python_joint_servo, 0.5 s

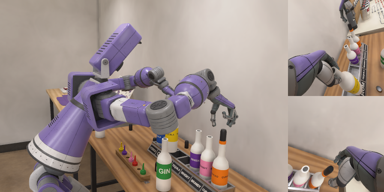R joints 132 78 -81 108 -108 83 -135, 514 -395 349, -1 0 -100, 96 -29 -1, 52, tips 15 13 124, 24 80 125, 6 80 125, -10 40 66. L joints 116 27 -70 111 71 -79 37, 486 -42 312, 0 1 -100, -71 71 0, 20, tips 15 -30 124, 23 -64 125, 6 -65 125, -10 -43 55. Torso joints 382. Base. Camera -257 -1222 703, 42 88 -22, 90 -43 2
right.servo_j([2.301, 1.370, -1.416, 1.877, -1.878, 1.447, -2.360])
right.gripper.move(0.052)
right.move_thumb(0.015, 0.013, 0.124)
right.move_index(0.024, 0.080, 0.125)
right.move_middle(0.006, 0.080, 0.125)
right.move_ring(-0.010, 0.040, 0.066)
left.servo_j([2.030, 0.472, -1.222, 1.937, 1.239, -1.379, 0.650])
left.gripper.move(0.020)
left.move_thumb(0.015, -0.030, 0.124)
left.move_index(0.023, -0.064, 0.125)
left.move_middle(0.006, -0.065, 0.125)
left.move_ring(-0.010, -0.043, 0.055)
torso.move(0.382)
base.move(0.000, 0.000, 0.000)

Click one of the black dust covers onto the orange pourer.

right.servo_j([2.302, 1.457, -1.359, 1.863, -1.665, 1.371, -2.759])
right.move_thumb(0.015, 0.014, 0.124)
left.servo_j([2.045, 0.191, -1.264, 1.614, 1.159, -1.335, 0.609])
left.gripper.move(0.005)
left.move_thumb(0.017, -0.050, 0.117)
left.move_index(0.021, -0.052, 0.121)
left.move_middle(0.006, -0.057, 0.122)
left.move_ring(-0.010, -0.043, 0.056)
